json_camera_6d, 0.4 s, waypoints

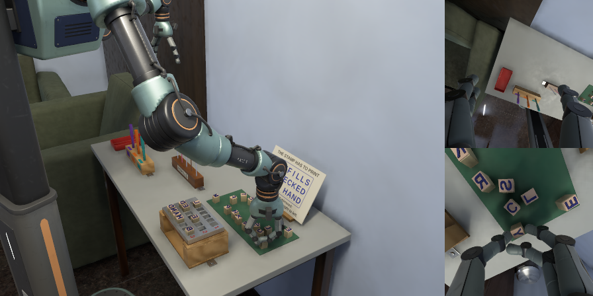R 118 258 1057, 1 90 45, 100 -2 3, 5, tips 0 -20 146, 12 18 146, -12 -12 128. L -240 -378 1577, 0 90 44, 78 27 -56, 126, tips 0 75 145, 12 -74 147, -12 -74 147. Base. Camera 733, -1 -90 -44
{"right": {"position": [0.118, 0.258, 1.057], "rotation": [-0.040, -0.445, 0.895, 0.999, -0.023, 0.033], "gripper": 0.005, "thumb": [0.000, -0.020, 0.146], "index": [0.012, 0.018, 0.146], "middle": [-0.012, -0.012, 0.128]}, "left": {"position": [-0.240, -0.378, 1.577], "rotation": [0.620, -0.349, 0.702, 0.784, 0.272, -0.557], "gripper": 0.126, "thumb": [0.000, 0.075, 0.145], "index": [0.012, -0.074, 0.147], "middle": [-0.012, -0.074, 0.147]}, "base": [0.000, 0.000, 0.000]}

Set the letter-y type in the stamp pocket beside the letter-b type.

{"right": {"position": [0.119, 0.258, 1.057], "rotation": [-0.040, -0.444, 0.895, 0.999, -0.024, 0.033], "gripper": 0.002, "thumb": [0.000, -0.020, 0.146], "index": [0.012, 0.011, 0.144], "middle": [-0.012, -0.012, 0.128]}, "left": {"position": [-0.240, -0.378, 1.577], "rotation": [0.620, -0.350, 0.702, 0.784, 0.272, -0.558], "gripper": 0.126, "thumb": [0.000, 0.075, 0.145], "index": [0.012, -0.074, 0.147], "middle": [-0.012, -0.074, 0.147]}, "base": [0.000, 0.000, 0.000]}
